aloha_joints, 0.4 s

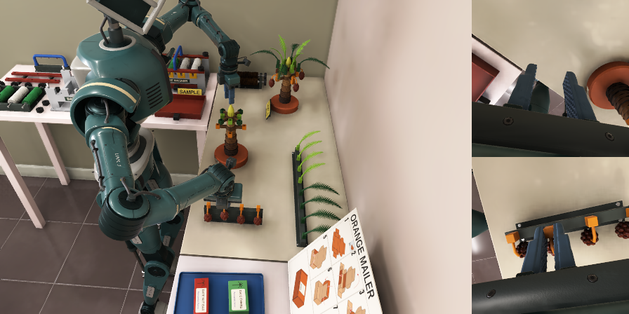R joints 81 69 -108 123 -92 51 -40, 344 -205 945, 0 39 -92, 100 -1 0, 10. L joints 100 77 -113 133 83 -79 83, 318 295 1011, 0 0 -100, 45 -89 0, 35. Torso joints 496. Base. Camera 429 -978 1823, -5 75 -66, 100 7 0
[1.741, 1.344, -1.964, 2.319, 1.442, -1.382, 1.447, 0.32, 1.416, 1.206, -1.886, 2.141, -1.608, 0.890, -0.696, 0.09, 0.496, 0.000, 0.000, 0.000]

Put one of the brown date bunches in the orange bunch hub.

[1.741, 1.345, -1.964, 2.319, 1.441, -1.381, 1.446, 0.32, 1.481, 1.199, -1.830, 2.234, -1.596, 0.969, -0.559, 0.00, 0.496, 0.000, 0.000, 0.000]
